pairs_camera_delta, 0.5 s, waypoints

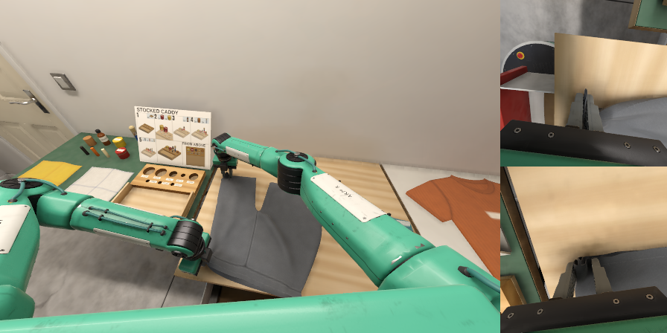R -118 45 868, 0 71 71, 99 8 -8, 26. L -164 329 578, 0 70 72, 23 -70 68, 4. Base. Camera 820, 0 -70 -71

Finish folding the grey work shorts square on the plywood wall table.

R: position x=+8 y=+1 z=-1 rotation rx=-0.1 ry=+0.4 rz=+0.3 grip=-16 | L: position x=+0 y=+0 z=+0 rotation rx=-0.1 ry=+0.0 rz=+0.1 grip=-1 | base forward=+0 left=+0 turn_left=+0.0
